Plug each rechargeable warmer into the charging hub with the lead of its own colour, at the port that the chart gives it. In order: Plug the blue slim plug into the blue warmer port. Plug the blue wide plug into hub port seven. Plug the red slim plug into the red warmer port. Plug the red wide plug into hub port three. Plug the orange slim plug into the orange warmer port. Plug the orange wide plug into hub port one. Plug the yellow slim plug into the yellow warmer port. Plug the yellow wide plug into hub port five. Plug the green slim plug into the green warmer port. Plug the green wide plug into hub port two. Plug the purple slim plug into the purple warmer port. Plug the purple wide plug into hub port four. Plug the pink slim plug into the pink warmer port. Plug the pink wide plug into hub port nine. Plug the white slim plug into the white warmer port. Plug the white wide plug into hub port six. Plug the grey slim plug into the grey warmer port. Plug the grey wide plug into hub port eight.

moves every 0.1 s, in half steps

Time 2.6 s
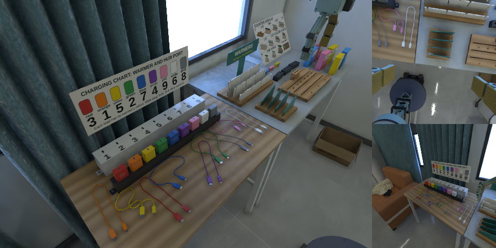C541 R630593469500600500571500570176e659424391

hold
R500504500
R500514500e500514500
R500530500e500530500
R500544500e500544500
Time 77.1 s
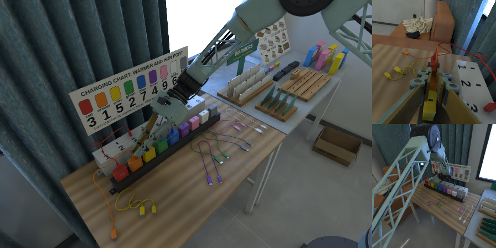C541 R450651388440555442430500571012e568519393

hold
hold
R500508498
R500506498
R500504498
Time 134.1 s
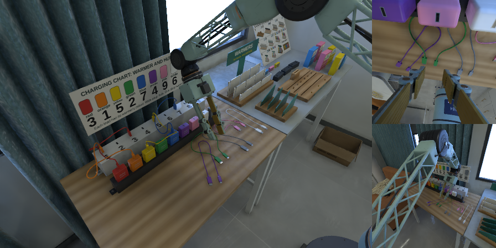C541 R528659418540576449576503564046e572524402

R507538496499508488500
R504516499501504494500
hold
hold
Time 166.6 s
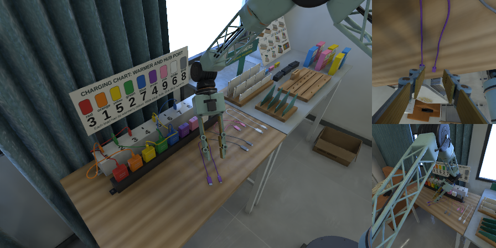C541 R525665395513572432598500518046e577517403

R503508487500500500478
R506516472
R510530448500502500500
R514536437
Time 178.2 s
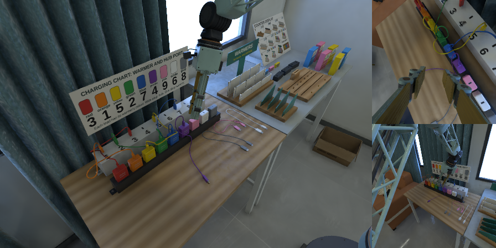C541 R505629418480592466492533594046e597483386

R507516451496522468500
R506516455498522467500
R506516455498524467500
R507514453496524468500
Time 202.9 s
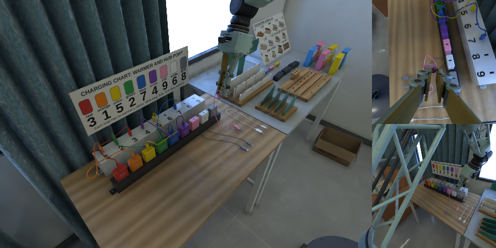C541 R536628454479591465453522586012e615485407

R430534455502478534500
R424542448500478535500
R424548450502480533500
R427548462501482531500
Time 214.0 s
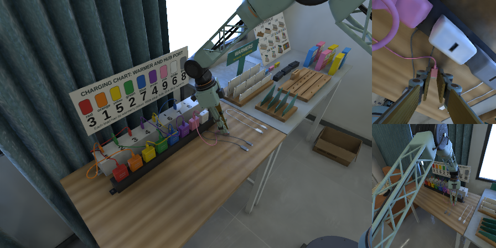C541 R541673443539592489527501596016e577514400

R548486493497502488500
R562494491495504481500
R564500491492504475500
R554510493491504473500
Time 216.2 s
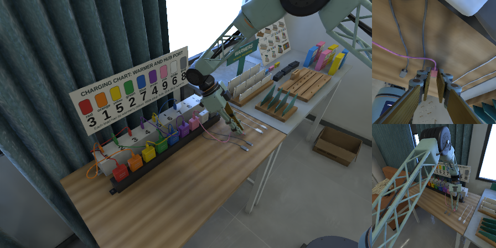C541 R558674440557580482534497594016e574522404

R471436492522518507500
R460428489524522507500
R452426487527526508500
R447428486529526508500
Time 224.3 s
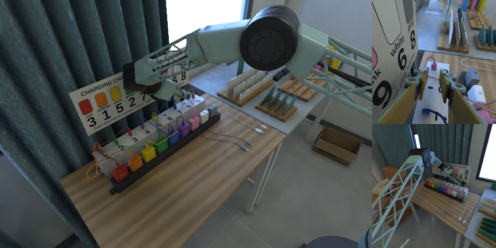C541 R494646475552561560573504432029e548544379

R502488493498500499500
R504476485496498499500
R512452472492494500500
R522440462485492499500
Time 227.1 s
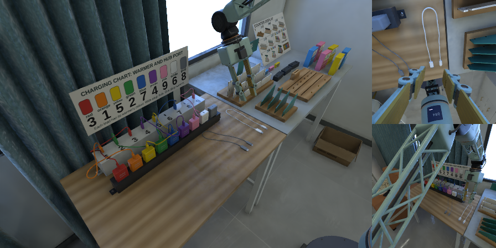C541 R570640464537587467586482549046e602501414

R547570507464478496500
R540582505465478498500
R532588505467480498500
R526582504470482497500
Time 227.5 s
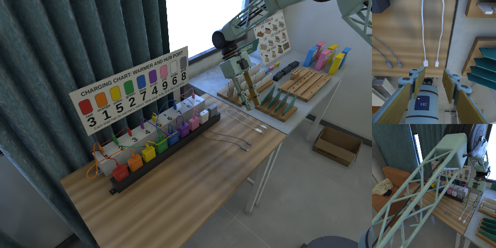C541 R577656465544576453577495564046e600520428

R517564502479486499500
R513540501489492498500
R506518501496496499500
hold
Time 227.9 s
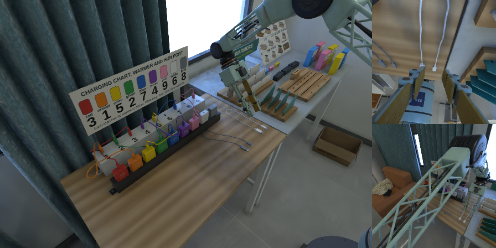C541 R579664465547572449573500568046e597532433

hold
hold
R510508489502500500478
R522518478
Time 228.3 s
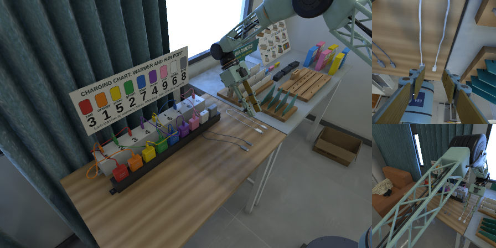C541 R581665464547572449573500568044e597532433

R536532462
R543540455500502502500
R541542457
R530536470
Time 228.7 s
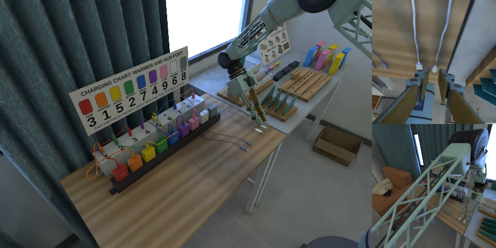C541 R589673456547572449574500567024e599528433

R515526484
R504516493
hold
hold
R500502500500500500490
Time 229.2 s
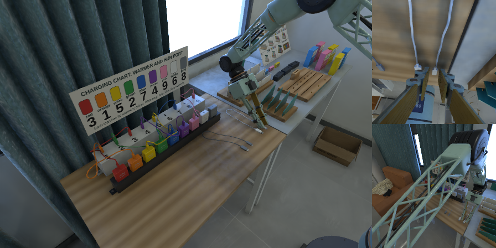C541 R590676454547572449574500567024e599529433

R500502500500500500490
R500502500500500500490
hold
hold
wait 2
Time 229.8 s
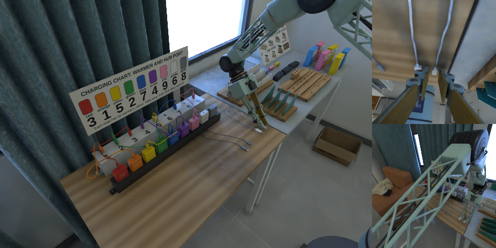C541 R590676454547572449574500567022e599529433

R500502500500500500490
R500500500500500500486
hold
hold
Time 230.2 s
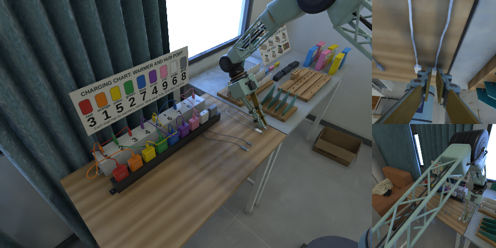C541 R590676454547572449574500567012e599529433

hold
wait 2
R498492500500498502500
R498482500499496506500
R499464502501492512500
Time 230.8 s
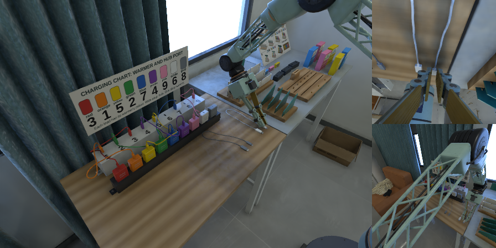C541 R590674454546573449573501568012e599527432

R496452507500488518500
R491442514502484524500
R487440522501480529500
R484440527501478531500
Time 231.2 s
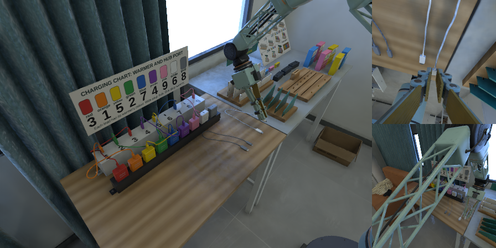C541 R588664457539580455564512576012e605513427

R480442529501478531500
R481444531502478533500
R481444531500478533500
R483444531500478533500
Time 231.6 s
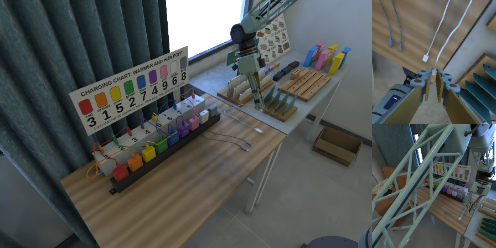C541 R584652463528588461546524586012e612501422

R481444531502478533500
R481444531502478534500
R480446529502478534500
R480446529500478535500
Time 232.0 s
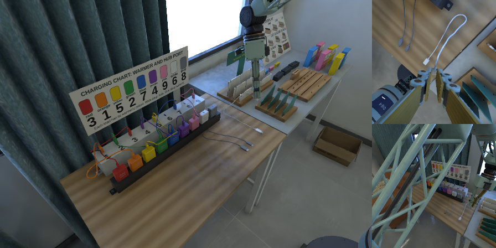C541 R580640469513593465525531592012e621492419

R480448529500478535500
R475454525500478535500
R466466514500478535500
R457476502500478533500
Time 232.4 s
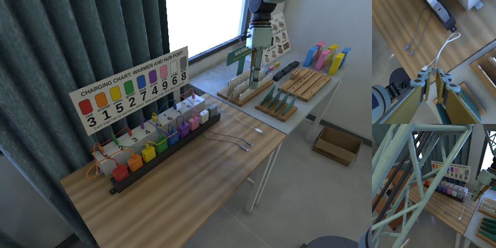C541 R575631474496594466501534594012e628487417

R451484493500478535500
R445490485500478535500
R444492483500478535500
R442494481500480535500
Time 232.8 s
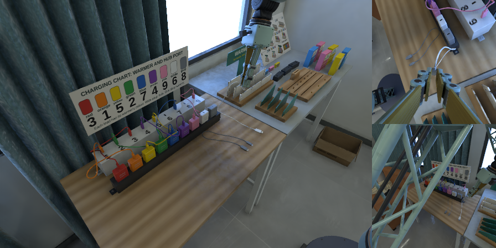C541 R564628472481592464478531592012e629485417

R442496483501480537500
R440498482501478537500
R439502478498478535500
R433514469498478535500
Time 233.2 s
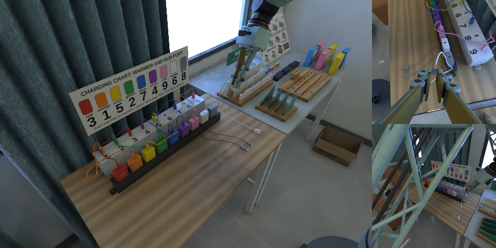C541 R554627468468587461459524588012e628487418

R429526462498478535500
R422538451500478535500
R421546445500480535500
R420552449500482533500
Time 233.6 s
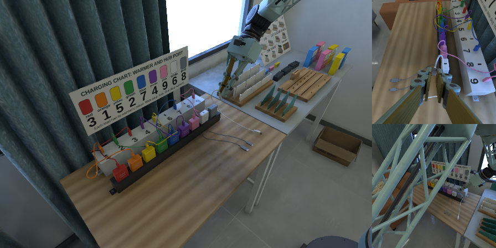C541 R537634459455577454438511578012e622493421

R427550462499484529500
R436548483499488521500
R449542500499494515500
R464532511
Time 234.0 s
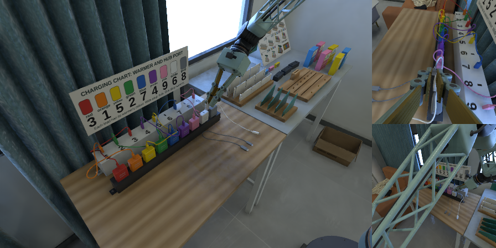C541 R524643455449570449430501571012e614504426

R476526512
R488516509
R495510505
hold
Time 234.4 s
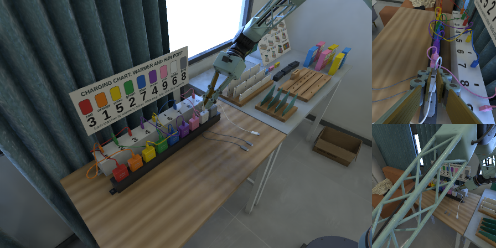C541 R520647456448569449430500572012e612508428

R500502500500500500500
R500500498
hold
hold
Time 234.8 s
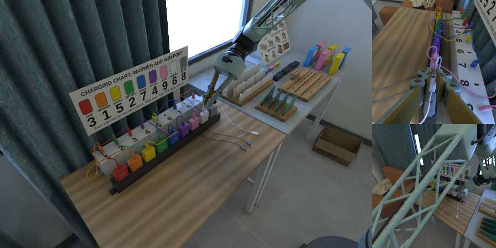C541 R520647456448569449430500572012e612508428

R500504500
R502508500
R502510500
R502512500
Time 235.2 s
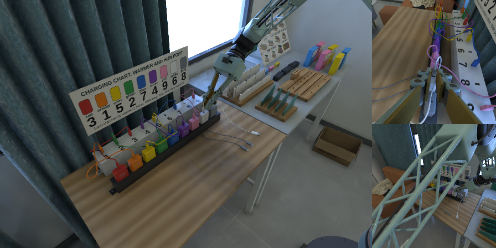C541 R521648456448569449430500572012e612509428

R500514500
R500518500
R500520500
R500520500
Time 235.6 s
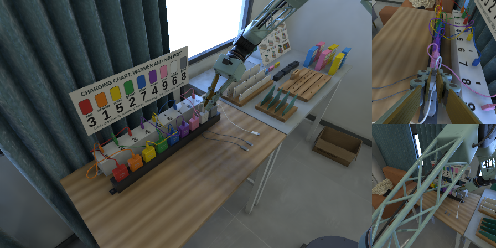C541 R521650456447568449430500572012e612510429

hold
hold
R500510498
R500506498
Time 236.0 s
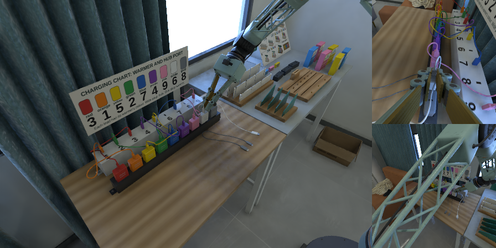C541 R521650456447568449430500572012e612511429

R500504500
R500502500500500498513
hold
hold
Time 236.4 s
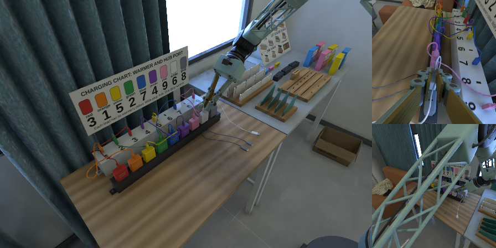C541 R521650457448568449430501572012e612510429

hold
hold
hold
R500502500
R505496503
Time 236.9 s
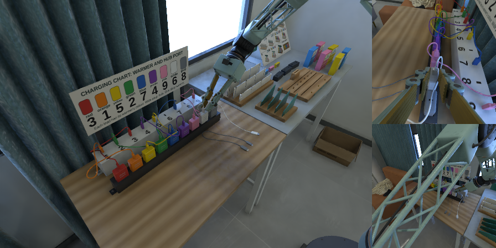C541 R521650457448568449430501572024e612510429

R511488510
R524470523
R533456533
R532456531
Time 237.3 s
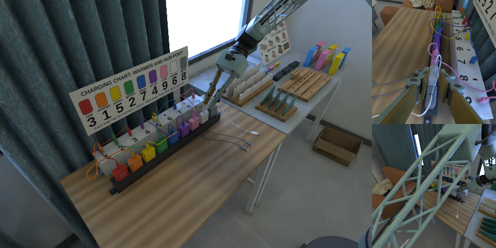C541 R525645461448568449431501572025e615508430

R524468523
R511484512500498500500
hold
hold
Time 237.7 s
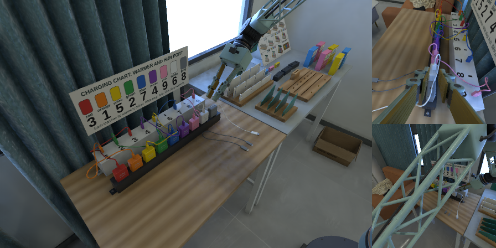C541 R528640464448569449430500572025e618506430

hold
R504496499501502496500
R507492496502506491500
R513482493502510483500
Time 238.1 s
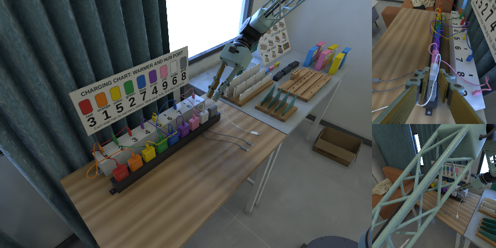C541 R529640463449570450431502573025e618504429

R519476493505514476500
R523468492505516470500
R526464490506518466500
R526466490505520462500
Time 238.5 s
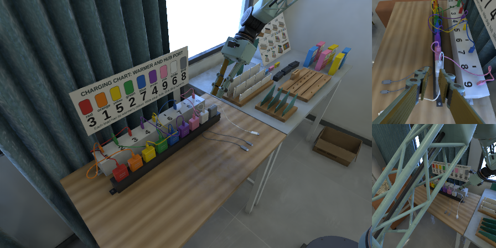C541 R533634462457580457442512580025e620494420

R528464489505520462521
R528472489505518462500
R530480487505518462500
R533492482507518461500
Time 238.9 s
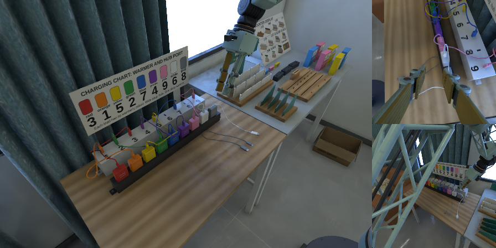C541 R539628460473590465459522588046e619485410

R536502479505518460500
R540510478505518460500
R540516480505518462500
R540518478505520462500
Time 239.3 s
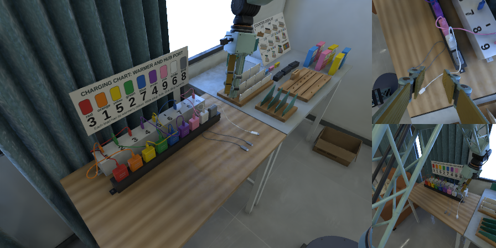C541 R546629456490595471475526593046e615482404

R540520478505520462500
R540522478505518460500
R540520478505518460500
R538520478505518462500
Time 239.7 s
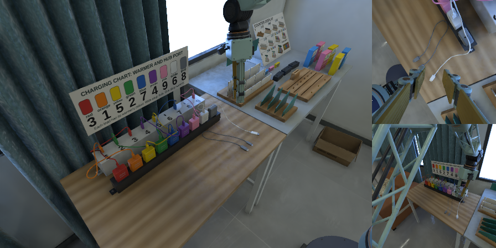C541 R556634451512596474498526596046e610484401

R540520480505518462500
R540522478505520460500
R540524480505520460500
R538528480505520462500
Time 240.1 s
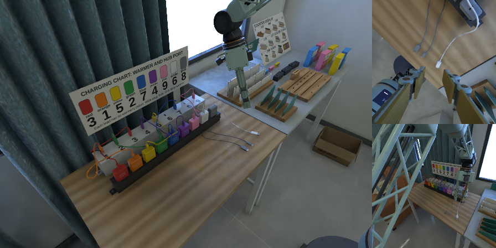C541 R564638447532591474519520596046e603489401

R538534480505518462500
R533548484503518460500
R528560487503518462500
R522568490504518464500
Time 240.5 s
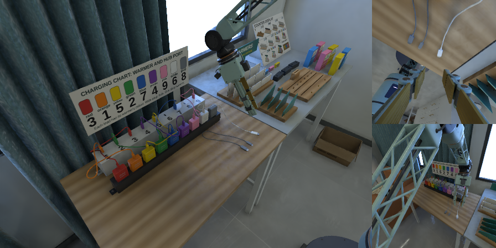C541 R571646444550582472536510593046e593501405

R520566491503516468500
R513552495503512477500
R510534498503506485500
hold
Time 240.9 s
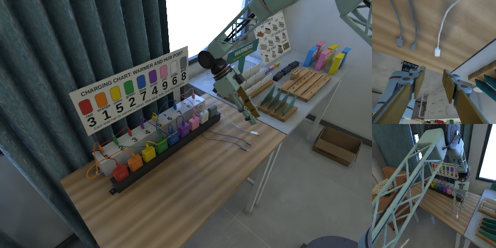C541 R574657443561573468545501589046e585515411

hold
R500500500
hold
hold
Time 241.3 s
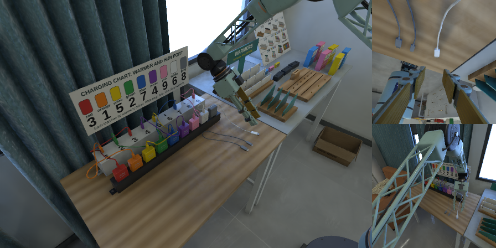C541 R574658443561572468545501589046e585515411

hold
R500514500500500500482
R502530500500498498500
R502554500499494496500
R501568498499492494500
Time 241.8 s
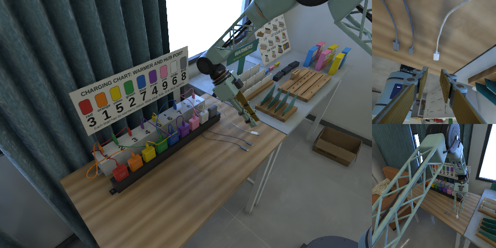C541 R574663443563572469544501590028e583519412

R503568497499492494500
R504556499
R502532500502496500500
R500516500
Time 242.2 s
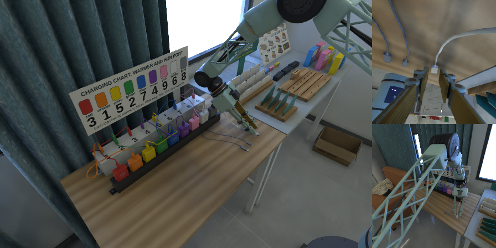C541 R575675442566569471540500592028e578529414

R498504499
hold
R500500500500500502500
hold
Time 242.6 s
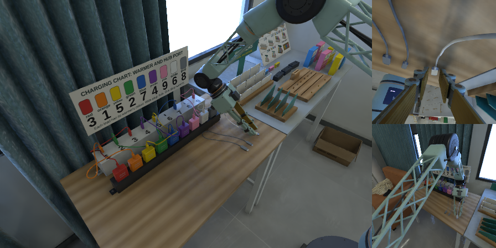C541 R574675442566570472540500592028e577529413

hold
R500500500500500500472
hold
hold
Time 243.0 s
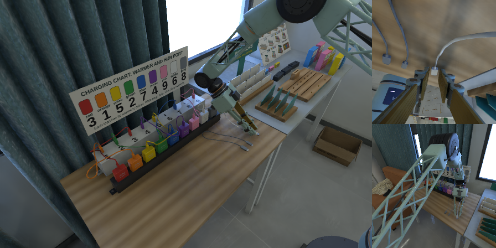C541 R574675442566570472540500592019e578529413

hold
hold
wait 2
R500504500
R500508500
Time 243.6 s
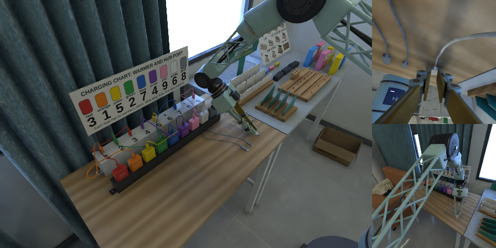C541 R574675442566570472540500592016e578529413

R500512500
R500514500
hold
hold
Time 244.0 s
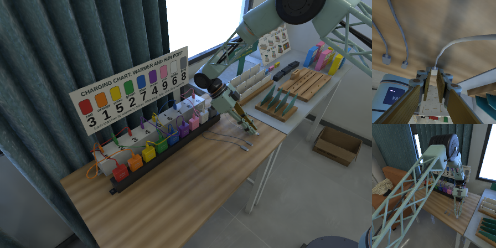C541 R574675442566569472540500592016e577530413

R500506500499500504500
R500494500499498506500
R494472501499494513500
R486444503498490519500
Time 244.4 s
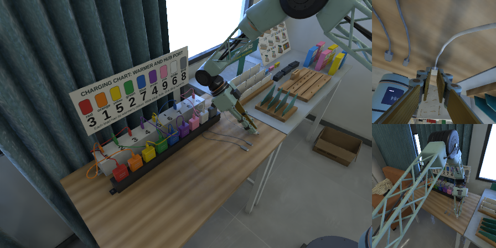C541 R574672442563572473537503593016e579526413

R473424507498486525500
R463414509495484532500
R453410511496482534500
R450408514494482534500
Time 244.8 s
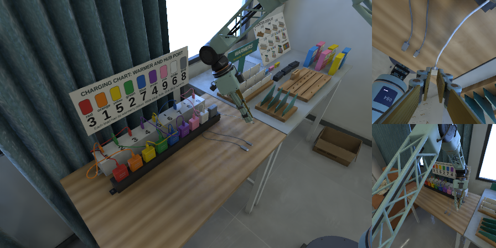C541 R566655444549584478523511597016e588506405

R446408513494482534500
R446408515494482536500
R448410515494482536500
R448412517494482536500
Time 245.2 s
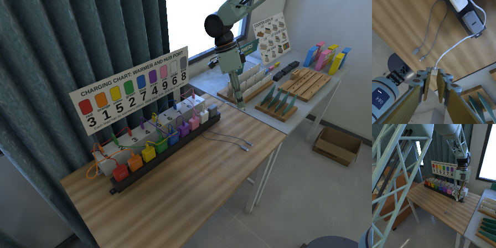C541 R555636447530593481506519598016e598490398

R447420519494482536500
R446428523492482537500
R445444528492482537500
R442456534493482539500
